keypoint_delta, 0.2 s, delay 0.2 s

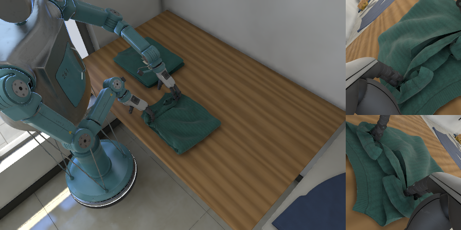R -210 1054 784, -4 100 1, 95 4 -31, 96, tips 15 -12 123, 21 106 124, 4 107 125. L -83 1054 917, -3 100 3, -80 -4 60, 96, tips 15 12 123, 21 -106 124, 4 -107 126. Base. Camera 1888, -4 80 59, 100 6 0

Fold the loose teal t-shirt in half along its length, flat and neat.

R490502508495497495498501506t500500500i500501499m501498500 L491502511497499500497500499t500500500i500500500m500500500 B500500500
